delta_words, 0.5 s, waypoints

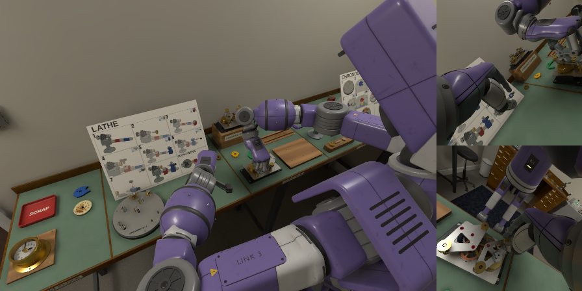R 165 637 576, 1 100 0, 48 0 -88, 9, tips 15 35 124, 24 58 126, 6 60 125, -10 40 63. L -28 592 537, -2 89 45, -9 44 -89, 11, tips 15 -28 124, 16 -66 125, 7 -44 74, -10 -40 66. Base. Camera 713, 0 67 74, 100 0 0

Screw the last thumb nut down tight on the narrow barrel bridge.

R right 2 down 1 away 1 tipaway 1 cw 63 close 9t503516494i498489496m500492496r500500495 L right 1t500500500i500500500m500500500r500500500 B500500500
